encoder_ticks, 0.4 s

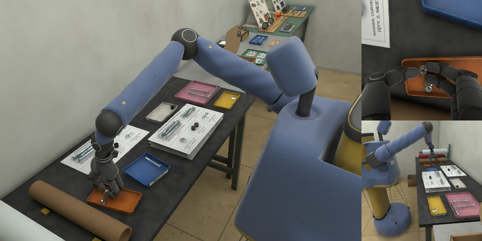R joints 119 -18 -108 89 -63 20 5, 612 393 12, 14 4 -99, -96 -24 -14, 12, tips 0 -18 159, 15 17 160, -15 17 160. Torso joints 457. Base. Camera -156 815 881, 55 -63 -55, -77 -64 -2
3407,1849,821,3059,1326,2277,2100,12,0,-18,159,15,17,160,-15,17,160,457,0,0,2048

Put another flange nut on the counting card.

3406,1849,821,3060,1326,2276,2101,1,0,-14,159,15,9,160,-15,10,160,457,0,0,2048
